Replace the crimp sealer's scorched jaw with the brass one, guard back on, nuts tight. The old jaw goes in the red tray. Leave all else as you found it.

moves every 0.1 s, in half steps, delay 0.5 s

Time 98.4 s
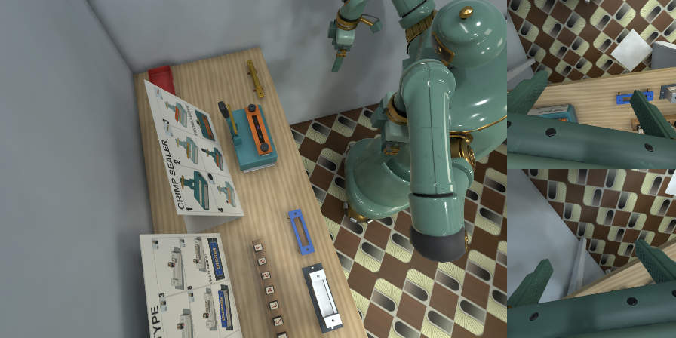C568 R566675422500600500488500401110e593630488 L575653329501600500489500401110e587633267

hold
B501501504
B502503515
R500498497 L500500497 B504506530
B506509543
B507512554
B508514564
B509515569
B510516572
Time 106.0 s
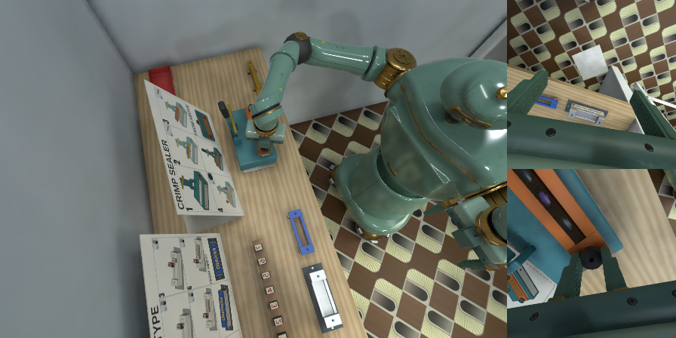C568 R505698349500600500599500486026e531658414 L603653269501600500538500408110e644633221

R503498500501390499500
R503498500501390499500
R503498500501388499500
R504498502501388499500
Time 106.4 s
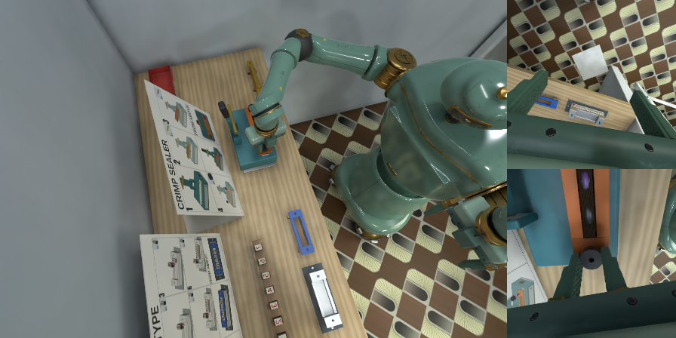C568 R505698349500600500581500559026e532654415 L603653269501600500538500408110e644633221

R504498502501390499500
R504498502501390499500
R503498500501388499500
R503498500501390499500
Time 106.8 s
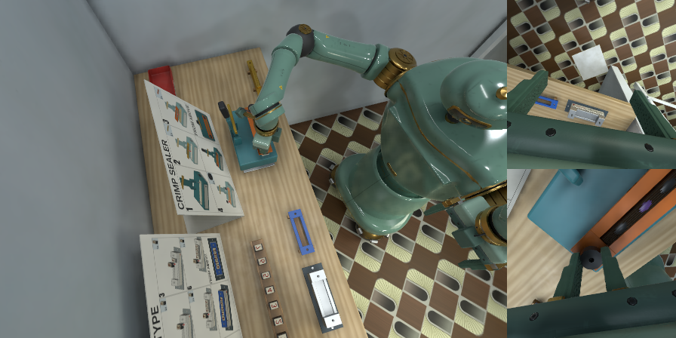C568 R505697349499600500510501600026e533651415 L603653269501600500538500408110e644633221

R503498500503390500500
R504498502503390500500
R504498502503390500500
R504498502501388499500
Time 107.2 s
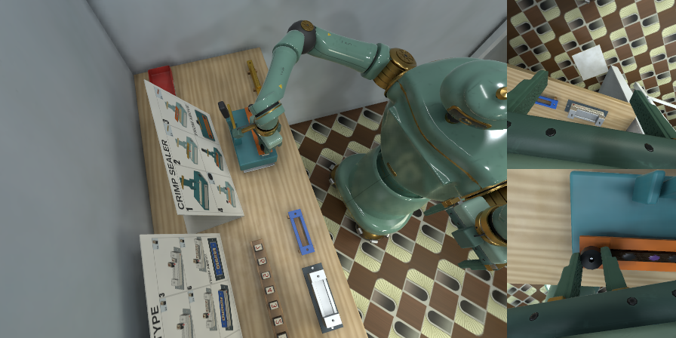C568 R505697349500600499440501580026e533649415 L603653269501600500538500408110e644633221

R504498502501388499500
R504498502501388499500
R504498502501388499500
R504498502501390499500
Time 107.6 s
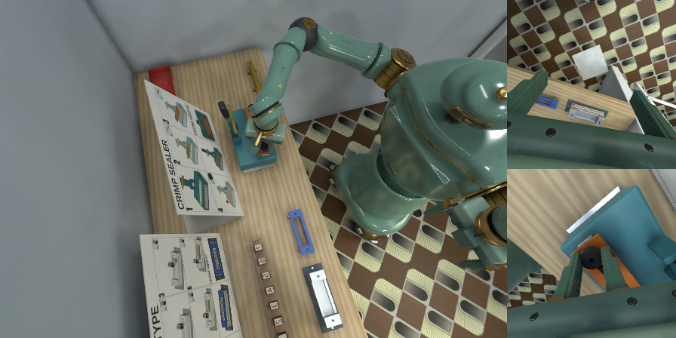C568 R505697349500600499400500499026e534645415 L603654269501600500538500408110e644633221

R504498502501390499500
R504498502501390499500
R504498502501396499500
R504498502501436499500
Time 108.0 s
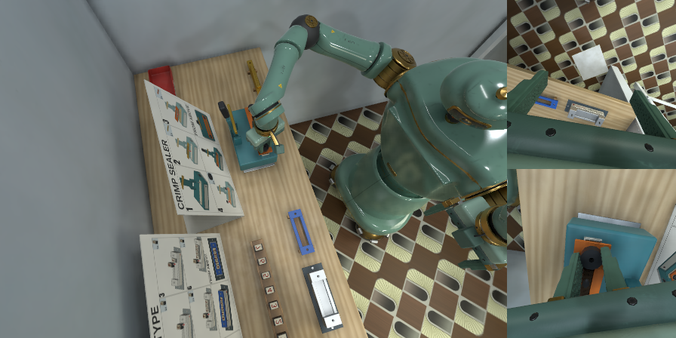C568 R505697349500600499427499432026e535644415 L603653269501600500538500408110e644633221

R504498502501478499500
hold
hold
R504498502501500499516
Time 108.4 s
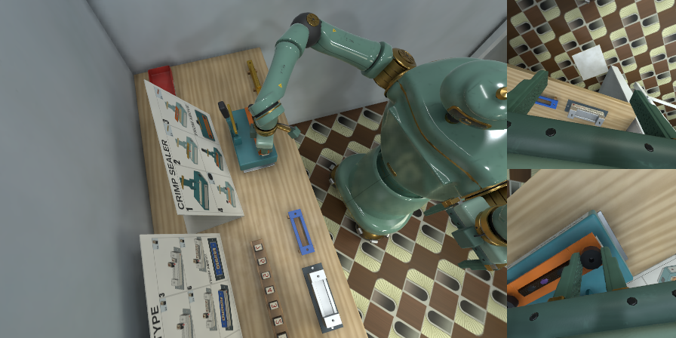C568 R505697349500600499511499401026e536642414 L603654269501600500538500408110e644633221

hold
hold
hold
R500500500500510500500
R500500500501548501500
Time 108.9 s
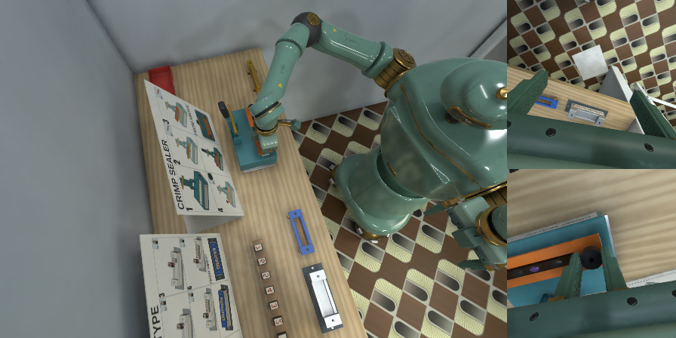C568 R505697349500600499521499402026e536641414 L603653269501600500538500408110e644633221

R500498500501588501500
R501498501499608501500
R501498501499612501500
R501498501500610500500
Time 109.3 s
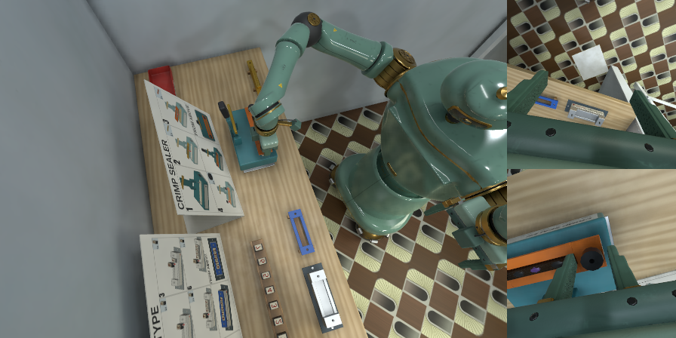C568 R506697349501600500520500402042e536641414 L603653269501600500538500408110e644633221

R500498500500612500500
R500500500501612501500
R503498500500612503500
R503498500500610503500
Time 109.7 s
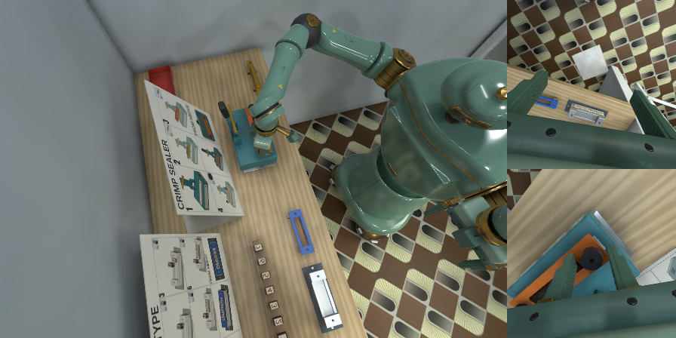C568 R506697349500600500456500410042e535643415 L603653269501600500538500408110e644633221

R501500501500610500500
R500500500500612500500
R500498500499612501500
R501498501500610503500
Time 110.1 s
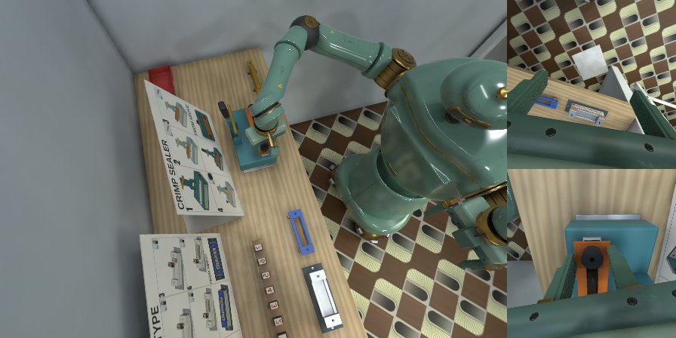C568 R505697349500600500403500474042e534645415 L603653269501600500538500408110e644633221

R501498501500610500500
R500500500500612500500
R500498500500612500500
R503498500500610500500
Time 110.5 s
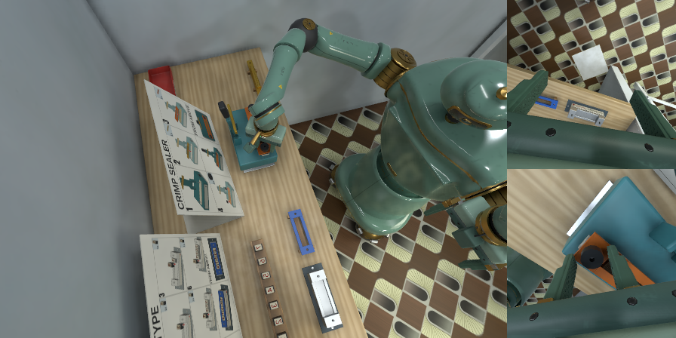C568 R506697349500600500417500555042e534647415 L603653269501600500538500408110e644633221

R501498501501612501500
R501498501501610501500
R501500499500610500500
R501500499499612501500
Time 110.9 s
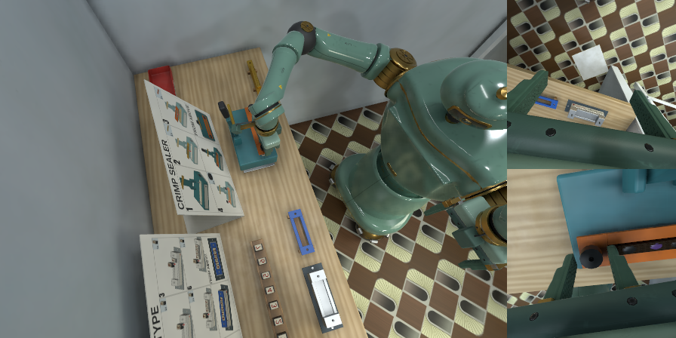C568 R505697349500600500475500597042e533650415 L603653269501600500538500408110e644633221

R501500501501612501500
R501498501500610500500
R501498499500610500500
R500498500500610500500
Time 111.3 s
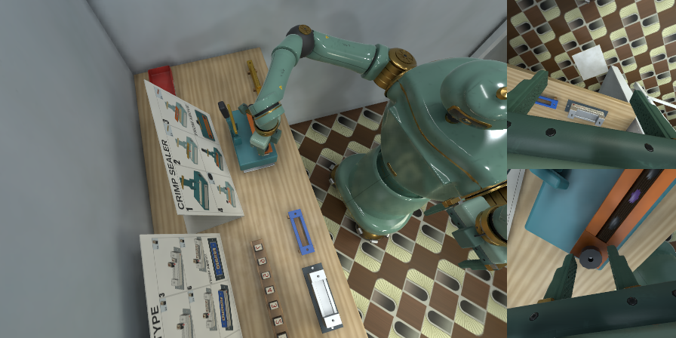C568 R506697349500600500564500577042e532653415 L603653269501600500538500408110e644633221

R501500501500604500500
R501500501500566500500
hold
hold
